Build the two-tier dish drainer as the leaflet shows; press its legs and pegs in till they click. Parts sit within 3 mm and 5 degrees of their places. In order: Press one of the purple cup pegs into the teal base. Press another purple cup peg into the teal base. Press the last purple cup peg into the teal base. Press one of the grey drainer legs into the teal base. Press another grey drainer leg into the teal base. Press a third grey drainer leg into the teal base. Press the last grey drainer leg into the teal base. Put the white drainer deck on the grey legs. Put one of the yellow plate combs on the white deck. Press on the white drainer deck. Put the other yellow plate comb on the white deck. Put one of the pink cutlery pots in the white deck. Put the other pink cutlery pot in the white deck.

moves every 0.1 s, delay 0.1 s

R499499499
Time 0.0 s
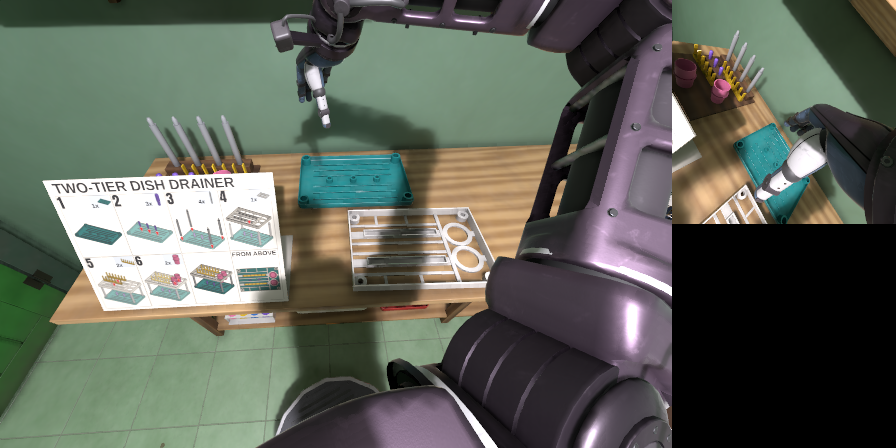C551 R492553357500600500457500590081t513490603i518589604m503590605r489590602l476588586e567514314

B502502500
B508508499
R498500499 B516515497
B524523495
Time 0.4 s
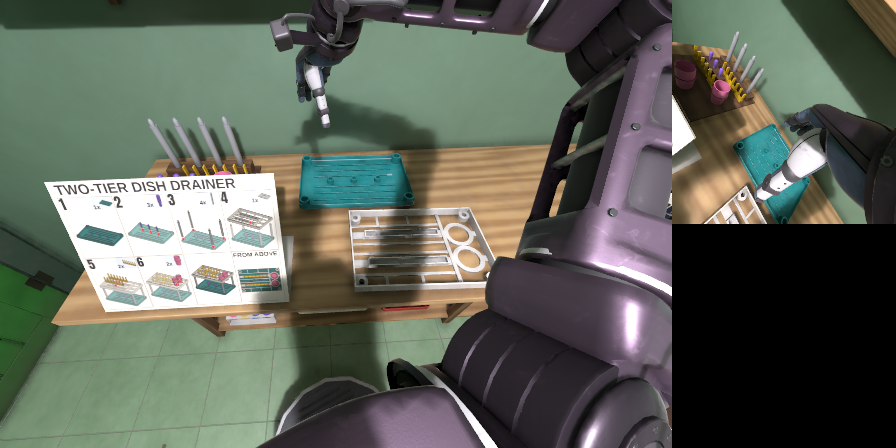C551 R492552357499600500457500590081t513490603i518589604m503590605r489590602l476588586e566514314

B531531494
R497501501 B537537493
B542542492
B546546491
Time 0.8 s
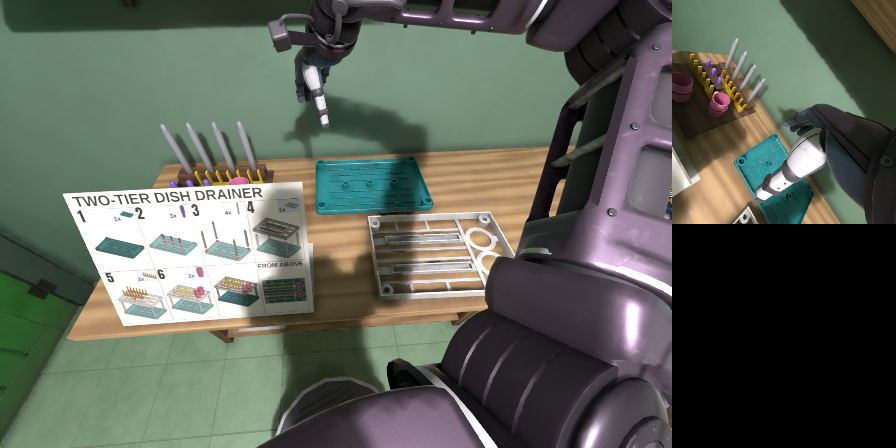C551 R492553357500600500457500590081t513490603i518589604m503590605r489590602l476588586e566514314

B550549491
B551549491
B551549491
B549548491
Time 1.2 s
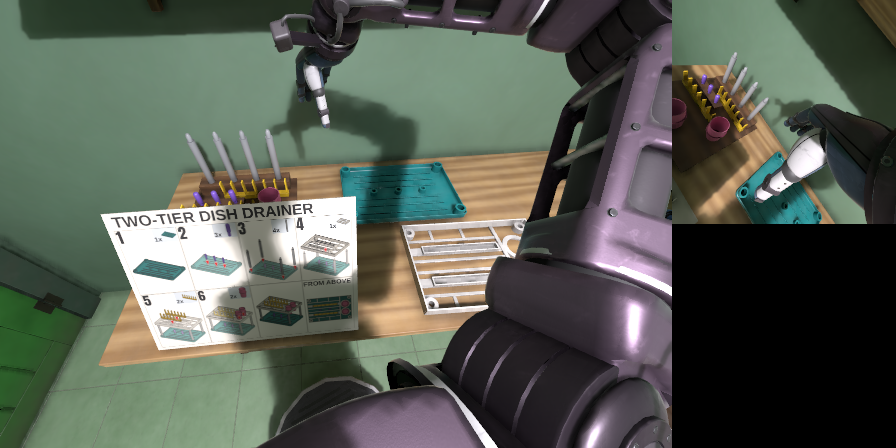C551 R492553357500600500457500590081t513490603i518589604m503590605r489590602l476588586e570514313

B546546491
B543543492
B537537493
B531530495
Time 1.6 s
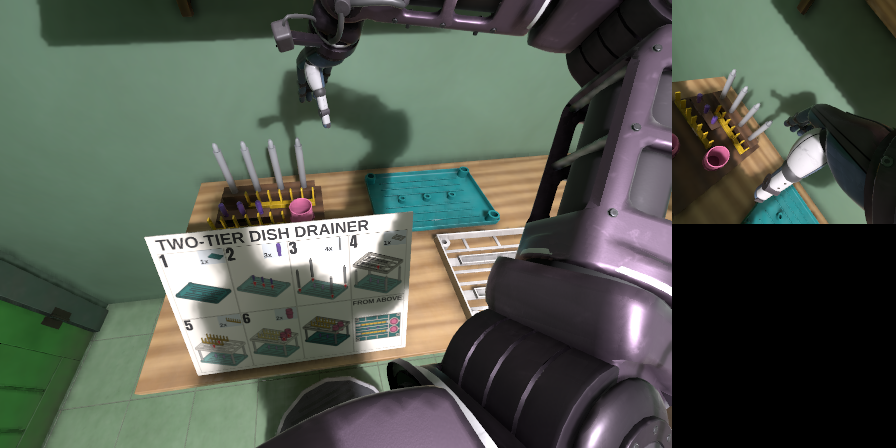C551 R492553357500600500457500590081t513490603i518589604m503590605r489590602l476588586e568514314

B524524496
B516516497
B508508498
hold
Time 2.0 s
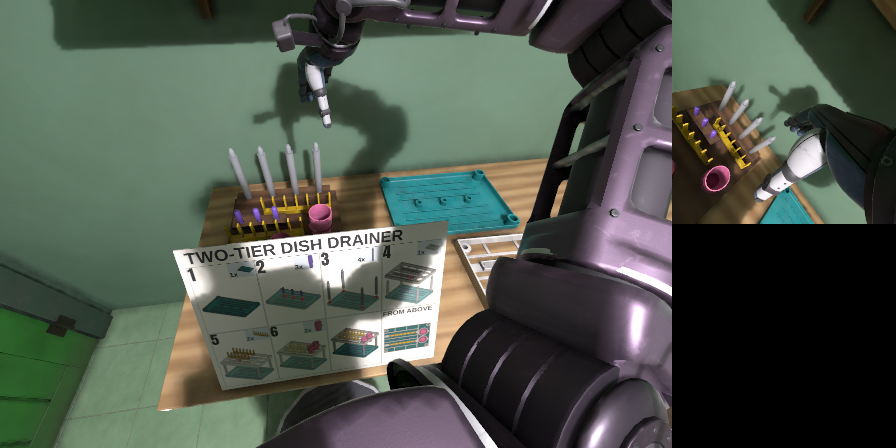C551 R493553356500600500457500590081t513490603i518589604m503590605r489590602l476588586e569514313

hold
hold
hold
hold
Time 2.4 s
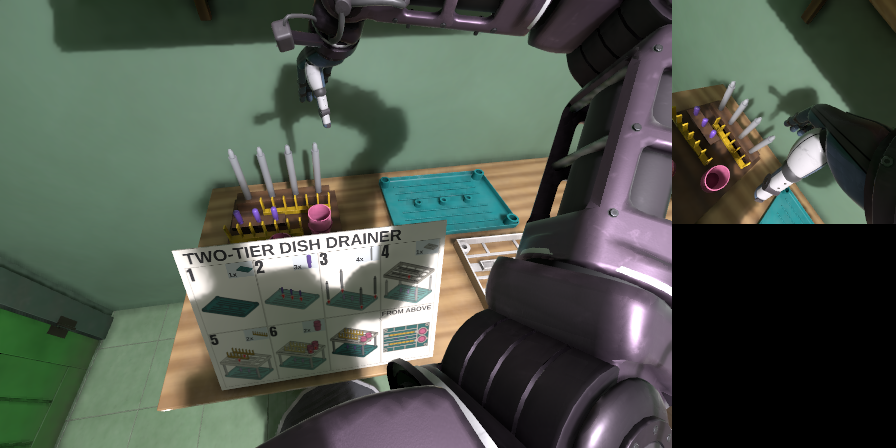C551 R492553357500600500457500590081t513490603i518589604m503590605r489590602l476588586e566514314

hold
hold
hold
hold
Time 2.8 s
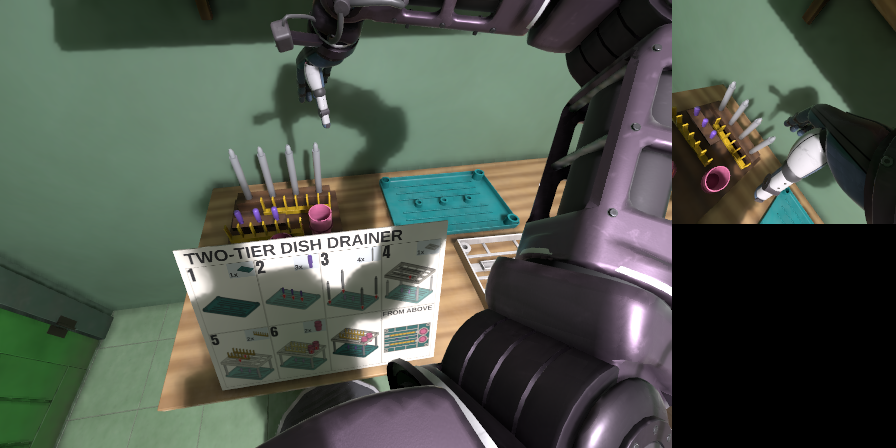C551 R492553357500600500457500590081t513490603i518589604m503590605r489590602l476588586e567514314

Ri501500500r500489501l500497502
Rm501500500r500467495l501480506
Ri502500500m502500500r501449473l505453495
Rr502457459l506449470
Rr502479461l504469461
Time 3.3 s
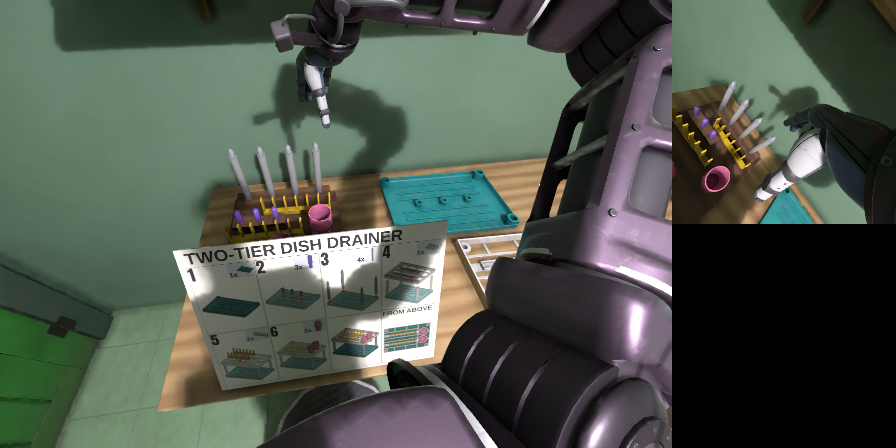C551 R492553357500600500457500590081t513490603i519589604m504590605r490554595l478563592e567514314

Rr501495482l501493471
Rl500500490
Rt500502501i500498501m500498500r500501496l500501496
R498496499t500512501i500485501m500488500r500501496
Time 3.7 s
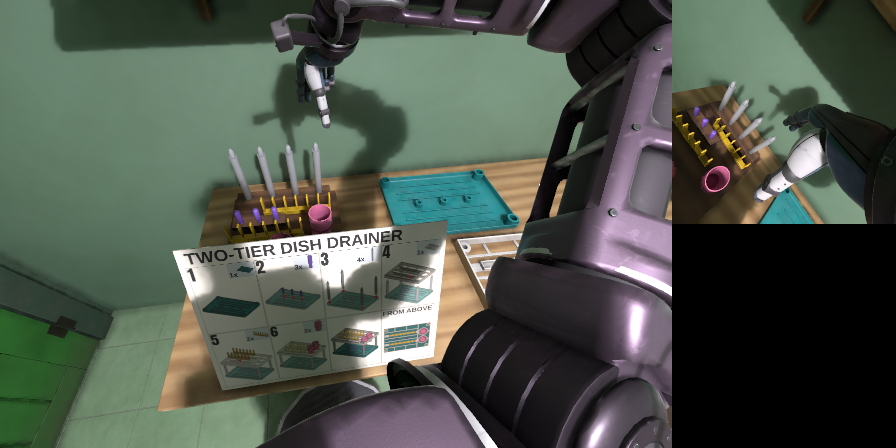C551 R492553357500600500457500590081t513489603i520589604m505590605r492533559l482533552e567514314

R495491499i500486501m500488500
R488487501500502501500t500513500i500489500m500488500
R478487503500504502500t500511500i500491500m500488500
R471496505500507505500t500514500i500489500m500488500
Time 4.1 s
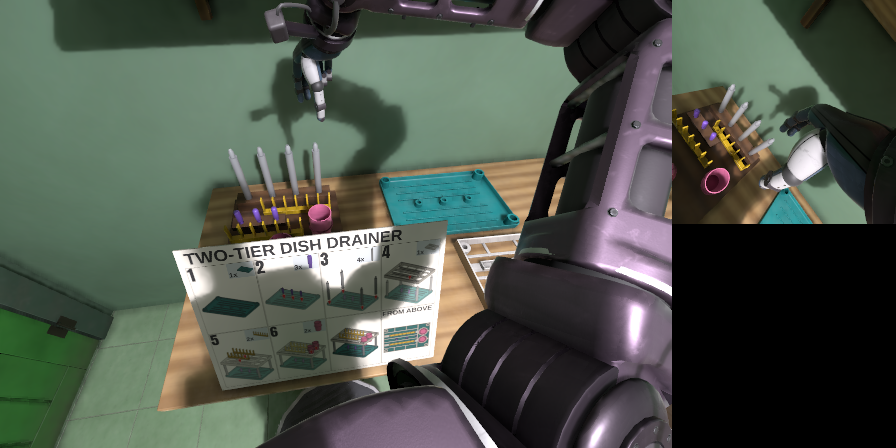C551 R489549357499600500458500591058t513504604i520574606m505576605r492534556l482533550e562512314

R467507505501510507500t500514500i500490500m500488500
R469521505501513509500t500505500i500496500m500494500
R472531504501515510500t501514497i499493498m500493498r500500499l501500499
R476538503500515511500t500503500i500495500m500495500r500499500
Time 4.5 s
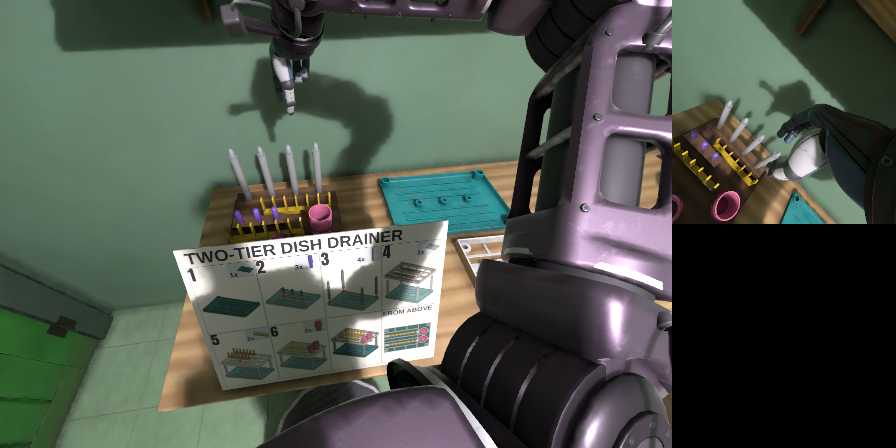C551 R479552359491600501469497595034t513516605i520563606m505563605r492534556l482533550e555511317

R479542502501516512500t500501500i500498500m500498500r500500501e484512511
R483544502501517512500t501514496i500491498m500492498r500500499l500500499e484514511
R485545501501517512500t500502500i500497500m500498500r500501500l500499500e483517512
R487545501500516512500t499497501i500501501m500501501e484522513
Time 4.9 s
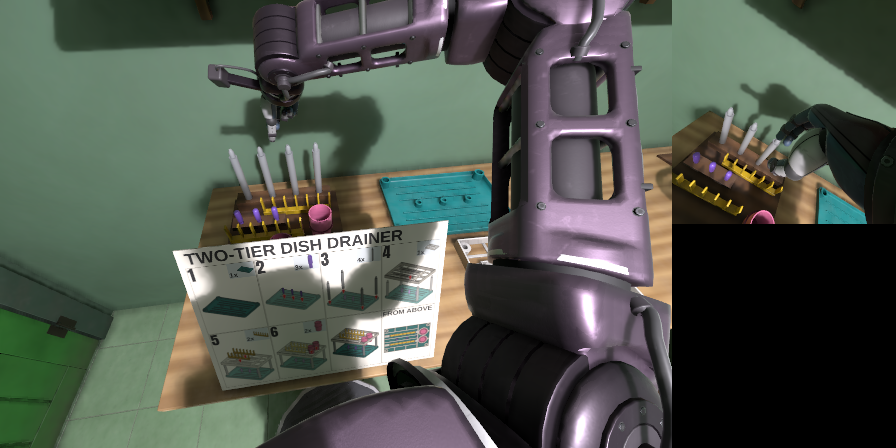C551 R470568361477597505491493599022t513523603i520557605m505558604r492534555l482533549e548516321

R489547501501516512500r500500501l500500501
R490547501501517512500
R491547501501517511500
R491547501500517511500
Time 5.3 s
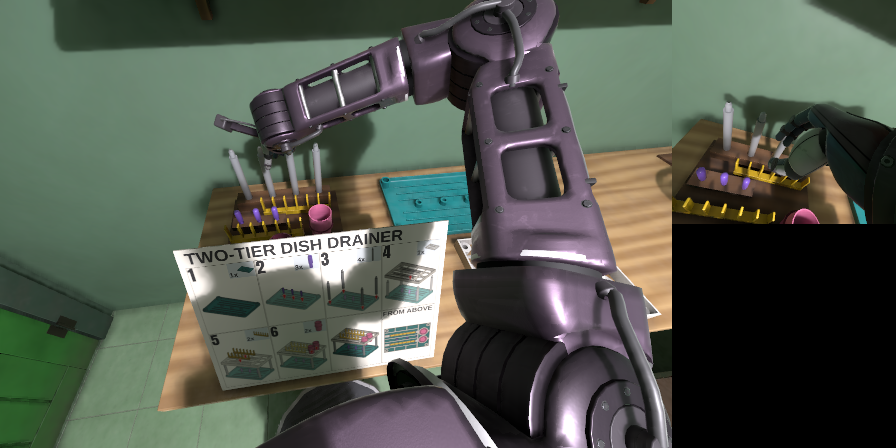C551 R465588362462592513517493598025t512521604i520558606m505559605r492534556l482533550e540528327

R492547501500516511500
R493547500501516512500
R493545500501515511500e481535505
R493541500501512508500
